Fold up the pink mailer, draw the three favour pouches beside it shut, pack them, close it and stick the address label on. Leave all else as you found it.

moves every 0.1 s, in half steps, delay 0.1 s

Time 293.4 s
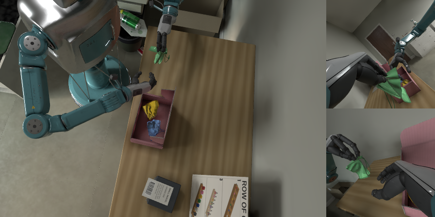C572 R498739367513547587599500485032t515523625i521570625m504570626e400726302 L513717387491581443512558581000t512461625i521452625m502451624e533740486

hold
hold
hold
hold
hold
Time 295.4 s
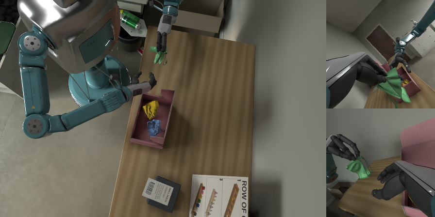C572 R498739367513547587599500485032t515523625i521570625m504570626e400726302 L513717387491581443512558581000t512461625i521452625m502451624e533740486

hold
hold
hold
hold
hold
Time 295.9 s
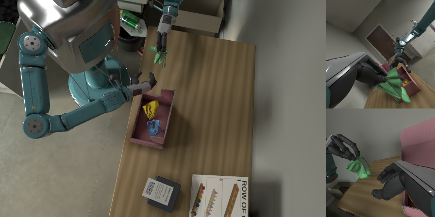C572 R498739367513547587599500485032t515523625i521570625m504570626e400726302 L513717387491581443512558581000t512461625i521452625m502451624e533740486

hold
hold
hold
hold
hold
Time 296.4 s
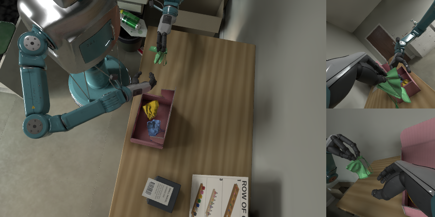C572 R498739367513547587599500485032t515523625i521570625m504570626e400726302 L513717387491581443512558581000t512461625i521452625m502451624e533740486

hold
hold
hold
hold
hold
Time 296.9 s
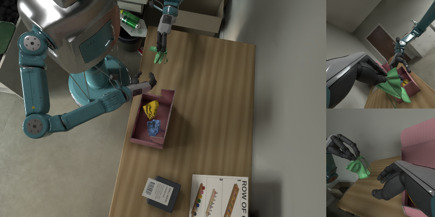C572 R498739367513547587599500485032t515523625i521570625m504570626e400726302 L513717387491581443512558581000t512461625i521452625m502451624e533740486

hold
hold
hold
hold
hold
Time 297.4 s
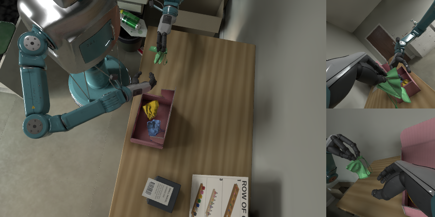C572 R498739367513547587599500485032t515523625i521570625m504570626e400726302 L513717387491581443512558581000t512461625i521452625m502451624e533740486

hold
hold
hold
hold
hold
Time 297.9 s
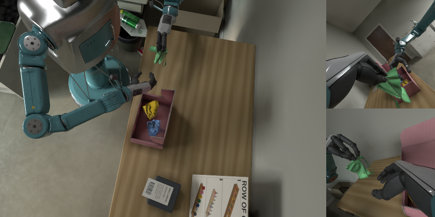C572 R498739367513547587599500485032t515523625i521570625m504570626e400726302 L513717387491581443512558581000t512461625i521452625m502451624e533740486

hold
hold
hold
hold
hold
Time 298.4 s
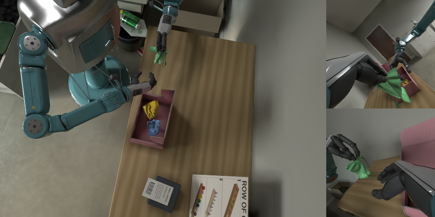C572 R498739367513547587599500485032t515523625i521570625m504570626e400726302 L513717387491581443512558581000t512461625i521452625m502451624e533740486

R536496511500508500500t500504500i500498501m500497500
R570490522500516500500t500505499i500499500m500498499
R587488529500520500500t501516496i500491498m500494498e578480511
R583492530500520500500t500503500i500497500m500499500
R561500531500516500500t501510497i500493498m500497499
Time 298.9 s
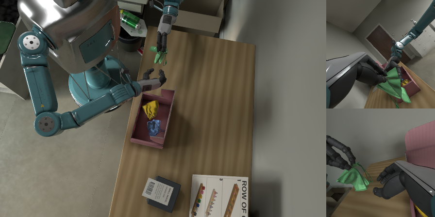C572 R512737371522547585597500475017t515533623i521565624m504566624e411724304 L513717387491582443512558581000t512461625i521452625m502451624e533740486

R537510535t500494502i500502501m500500501
R519516535
R513520533
R511520532
R510518530t500503500i500497500m500497500
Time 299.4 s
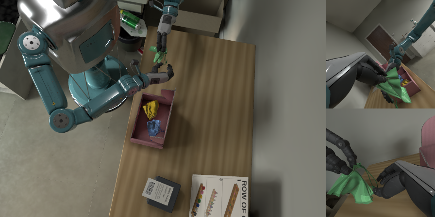C572 R520740380526547584595500470022t515529625i521566625m504566625e422727309 L513717387491581443512558581000t512461625i521452625m502451624e533740486

R504510522t500506500i500495500m500495500
Rt500506500i500495500m500495500
R497500502t500505500i500495500m500495500
Rt500505500i500495500m500495500
Rt500505500i500495500m500495500
